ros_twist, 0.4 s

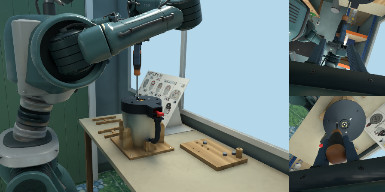R 340 16 1142, 0 0 -100, 54 84 0, 29. L 351 201 1229, -18 -87 -46, 98 -16 -9, 46. Base. Camera -63 -829 1207, 45 87 -21, 89 -46 1

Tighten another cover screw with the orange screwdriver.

right_twist: {linear: {x: 0.000, y: 0.000, z: 0.008}, angular: {x: 0.00, y: 0.00, z: 0.00}}
right_gripper: {position: 0.000}
left_twist: {linear: {x: 0.001, y: 0.001, z: -0.001}, angular: {x: 0.00, y: 0.00, z: 0.00}}
left_gripper: {position: 0.046}
cmd_vel: {linear: {x: 0.000, y: 0.000}, angular: {z: 0.000}}
